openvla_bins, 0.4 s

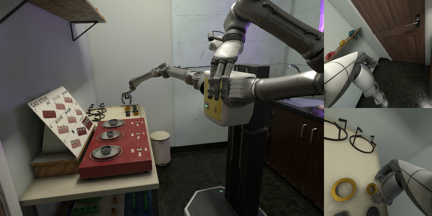R -336 -50 1912, 4 96 28, -95 -5 31, 47, tips 13 19 134, 26 82 136, 7 82 136, -11 44 71. L 175 -53 601, 4 96 28, 53 -26 81, 104, tips 9 10 133, 25 -112 135, 6 -113 135, -11 -113 131. Base. Camera 535, -4 -96 -28

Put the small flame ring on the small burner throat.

128 137 130 128 128 128 115 128 128 128 128 128 128 128 128 128 128 128 128 128 128 128 128 128 128 255 128 128 128 128 128 128 128 128 128 128 128 128 128 128 128
